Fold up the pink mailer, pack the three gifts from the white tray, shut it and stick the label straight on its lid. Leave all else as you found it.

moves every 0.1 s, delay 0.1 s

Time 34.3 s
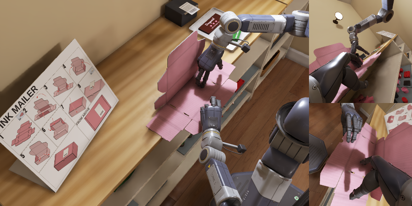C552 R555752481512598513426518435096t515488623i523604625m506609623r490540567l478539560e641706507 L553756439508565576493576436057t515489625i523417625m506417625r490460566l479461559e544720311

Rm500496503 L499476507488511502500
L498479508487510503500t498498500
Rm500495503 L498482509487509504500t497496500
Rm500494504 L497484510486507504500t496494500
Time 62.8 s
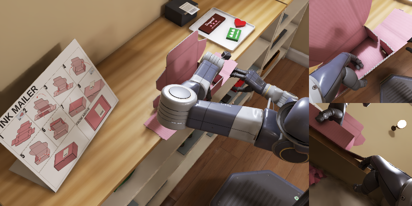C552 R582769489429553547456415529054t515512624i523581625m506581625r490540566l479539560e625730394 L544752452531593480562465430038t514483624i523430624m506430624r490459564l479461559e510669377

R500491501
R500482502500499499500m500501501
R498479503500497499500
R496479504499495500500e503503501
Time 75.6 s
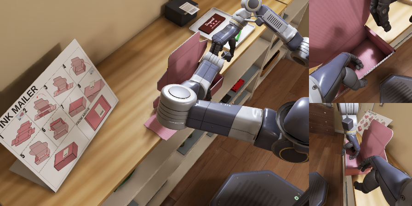C552 R566734488503592461405491471040t515519624i524574625m506574625r490541566l479539560e649729491 L543752452531593480562464430037t514483624i523431624m506431624r490459564l479461559e510669377

R507498510487513496500
R506499511487513497500
R504499510487513498500
R502500510487513498500
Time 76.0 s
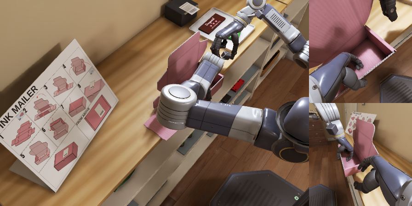C552 R568733492497582443401491493040t515519624i524574625m506574625r490541566l479539560e651731488 L543752452531593480562464430037t514483624i523431624m506431624r490459564l479461559e510669377

R499501511487513498500
R495501511487513500500
R492502511488513501500
R488504512488513502500
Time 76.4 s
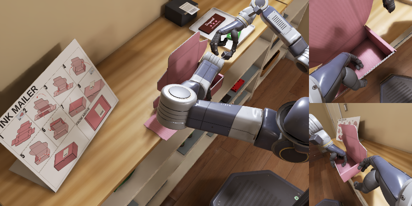C552 R566733496485569429401493514040t515519624i524574625m506574625r490541566l479539560e652734485 L543752452531593480562464430037t514483624i523431624m506431624r490459564l479461559e510669377

R484504512488514502500
R483504512488514503500
R483504511489514503500e499506492
R484504506490515503500e501508488
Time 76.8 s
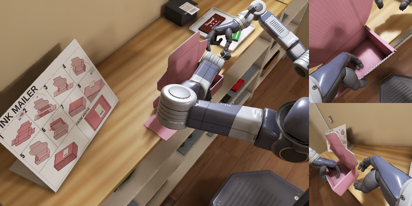C552 R558735502467554423407493536040t515519624i524574625m506574625r490541566l479539560e651737481 L543752452531593480562464430037t514483624i523431624m506431624r490459564l479461559e510669377

R485503499492517502500
R486502490495518501500
R489501482498517501500
R499500478500513501500
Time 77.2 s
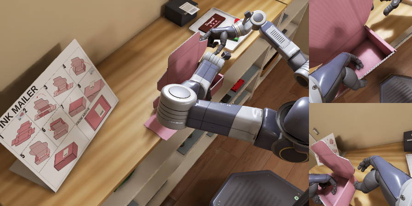C552 R551735498446547430419495559040t515519624i524574625m506574625r490541566l479539560e652743469 L543752452531593480562464430037t514483624i523431624m506431624r490459564l479461559e510669377

R509499477501509500500
R515498478504504501500
R515497479507499502500
R511497481512496502500
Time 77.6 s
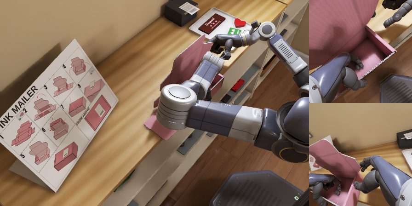C552 R556735490440549437425490565041t515519624i524577625m506574625r490541566l479539560e653748454 L544752452531593480562464430038t514484624i523431624m506431623r490459564l479461559e510669377

R506497483516495503500
R502496485518494504500i500496500
R499495487518494504500i501495500
R497495487518494504500i501494500
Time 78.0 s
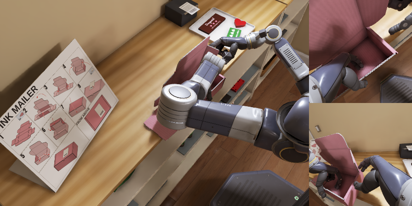C552 R557734485440561448422471556042t515519624i523577626m506574625r490541566l479539560e653749448 L544752452530593480562465430039t514485624i523431624m506432623r490459564l479461559e510669377

R496496487519494504500
R495496488519494504500i501495499
R493496489518494504500
R492498490518494504500i501500500
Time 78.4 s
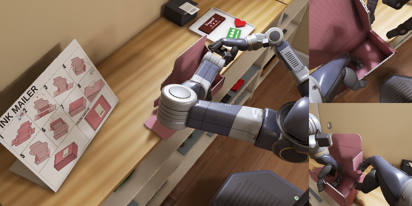C552 R555732481440570462421453539038t515519624i523570625m506574625r490541566l479539560e653749445 L544752452531593480562464430037t514484624i523431624m506432623r490459564l479461559e510669377

R491498492518495504500i501502501
R489498493518496504500i501503501
R488499494518496504500i501504500
R487500496518495504500i501504500
